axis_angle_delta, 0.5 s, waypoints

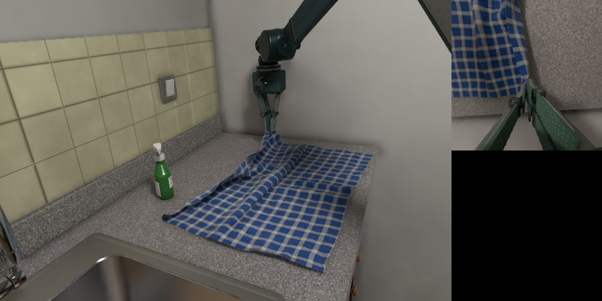R 959 -359 91, -2 0 -100, 93 36 -2, 3. Camera 89 419 454, 78 -50 -36, -56 -82 -8

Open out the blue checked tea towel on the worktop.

position: 6.1 0.5 -5.5; rotation: -0.04 -0.24 0.97 4.1; gripper: 0.6
